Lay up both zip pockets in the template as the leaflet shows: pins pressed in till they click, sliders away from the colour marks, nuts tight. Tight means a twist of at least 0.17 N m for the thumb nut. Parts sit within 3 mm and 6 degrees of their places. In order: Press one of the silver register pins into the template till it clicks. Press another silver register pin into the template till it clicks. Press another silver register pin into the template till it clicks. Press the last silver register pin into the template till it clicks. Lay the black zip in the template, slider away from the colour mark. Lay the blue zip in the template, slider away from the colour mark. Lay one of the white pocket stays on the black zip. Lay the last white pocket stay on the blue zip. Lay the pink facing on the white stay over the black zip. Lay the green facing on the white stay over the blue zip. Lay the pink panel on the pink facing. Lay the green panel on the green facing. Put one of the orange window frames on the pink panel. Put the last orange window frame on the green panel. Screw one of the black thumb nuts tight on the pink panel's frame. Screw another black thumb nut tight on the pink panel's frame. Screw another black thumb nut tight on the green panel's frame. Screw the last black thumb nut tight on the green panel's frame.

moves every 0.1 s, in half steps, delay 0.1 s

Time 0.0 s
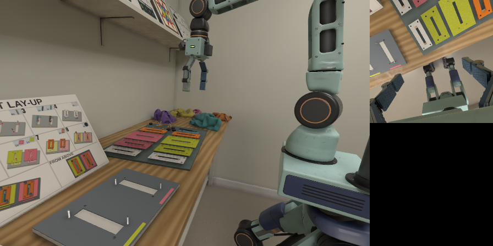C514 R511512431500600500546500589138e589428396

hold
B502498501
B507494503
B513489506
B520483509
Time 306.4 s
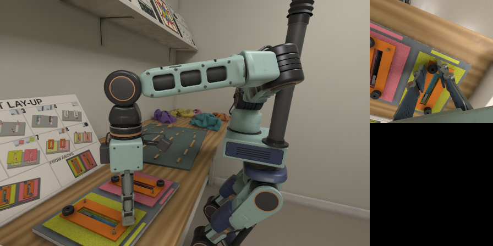C514 R471575343501600498528498404033e555493365

hold
hold
hold
hold
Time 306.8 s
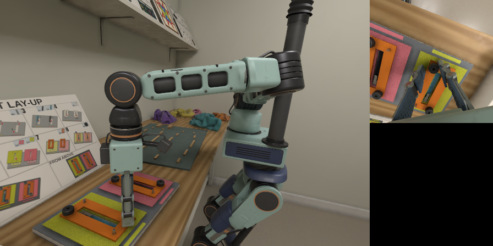C514 R471575344500600500528500404036e555495364

R502502499499452498500
R502502499499406498500e495486504
R500502500500392500500
R500502500500392500500e497484505
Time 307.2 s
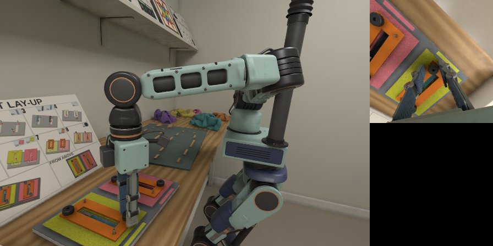C514 R471576344500600500567500426036e555494365

R502502499499390498500
R501502497499390498500e492482507
R501502497500392500500
R499502498500392500500e494480508
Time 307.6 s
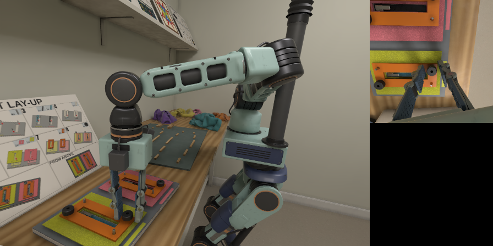C514 R471576344500600500600500499036e554489366

R499502498499390498500
R499500498499390498500e491480510
R501500497499390498500
R502500499500390500500
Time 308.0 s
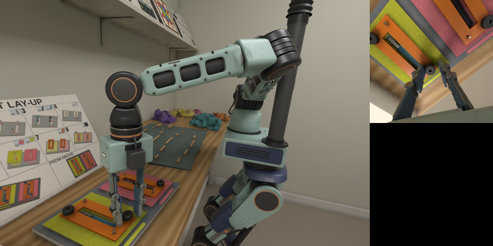C514 R471576343500600500567500574036e552485368

R500500500500392500500e491478511
R500500500500390500500
R499500498500392500500e487480513
R500500500499392498500
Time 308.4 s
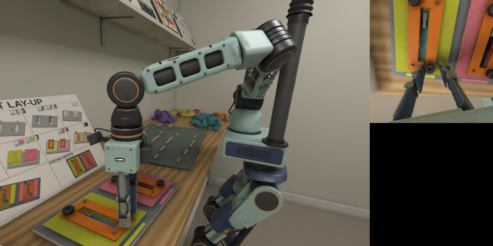C514 R472576343500600500490500600036e550479371

R500500500500390500500e485480513
R500500500500392500500
R502498499500392500500
R499498498500392500500e484480516
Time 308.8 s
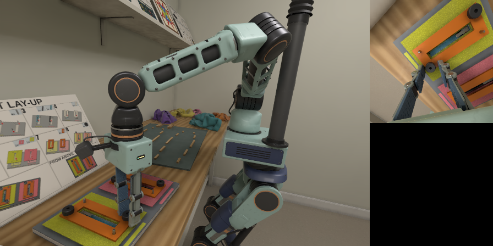C514 R472576343500600500420500560036e547474374

R499498498500390500500
R502500499500392500500e482482516
R498500501500392500500
R500500500500390500500
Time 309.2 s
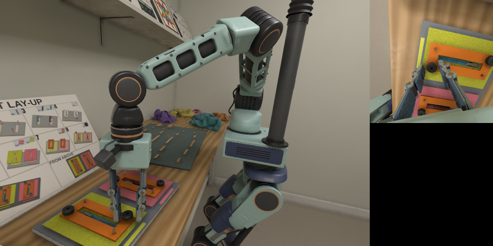C514 R472576343500600500402500481036e543470378

R499498498500390500500e481484519
R500498500500392500500
R502500499500392500500e479486520
R501500502500392500500
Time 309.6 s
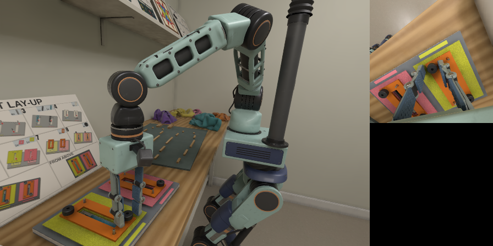C514 R472576343500600500448500414036e538466383

R500500500500390500500e479488520
R499498498500396500500
R500500500499414498500e473488526
R500498500499434498500e467486532
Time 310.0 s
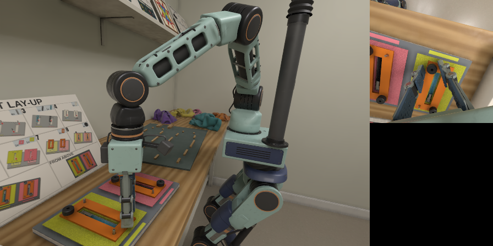C514 R472576343500600500525500403036e534463387

R500500500500446500500e462488536
R500500500498452501500e452490546
R500498500498470501500e463494536
hold
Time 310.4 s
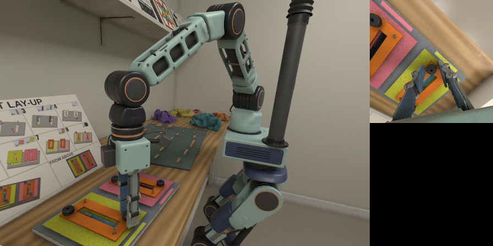C514 R472576343500600500561500421036e525461396

R501500497
R499500498500500500482
hold
hold
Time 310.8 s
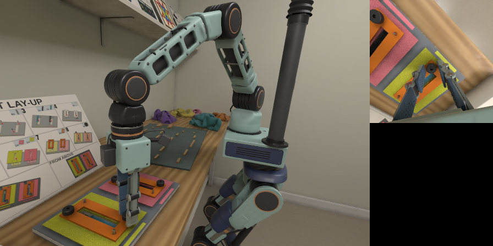C514 R472576343500600500563500422028e523460397

hold
hold
R500502500499502498494
hold
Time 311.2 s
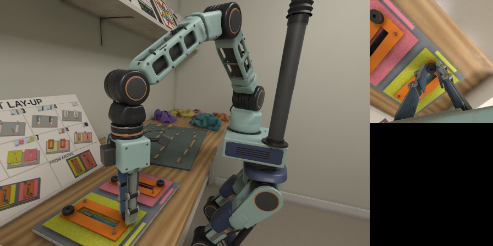C514 R472576343500600500563500422023e523460397

R502502499500500500500
hold
R500502500500508500500
R500502500500546500500e496500501
